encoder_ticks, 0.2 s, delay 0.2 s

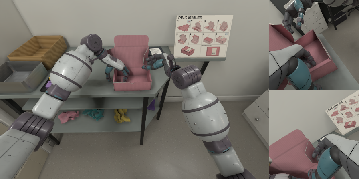R joints 52 21 -17 116 25 -55 77, 804 -70 143, 41 80 -44, 90 -43 7, 41, tips 21 27 153, 29 89 154, 6 88 154. L joints 78 23 -31 82 68 -93 -52, 808 109 26, 3 6 -100, -10 99 6, 68, tips 21 -13 153, 30 -102 155, 6 -103 154. Torso joints 395. Base. Head 0 46. Camera 227 0 527, 70 0 -72, 0 -100 0
2637,2287,1858,3363,2330,1417,2920,41,21,27,153,29,89,154,6,88,154,2937,2306,1697,2977,2826,995,1462,68,21,-13,153,30,-102,155,6,-103,154,395,0,0,2048,2048,2569

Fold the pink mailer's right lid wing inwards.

2592,2136,1840,3334,1986,1508,3016,39,21,27,153,30,86,154,6,87,154,2936,2304,1683,2972,2808,997,1463,73,21,-13,153,30,-111,155,6,-103,154,395,0,0,2048,2049,2568
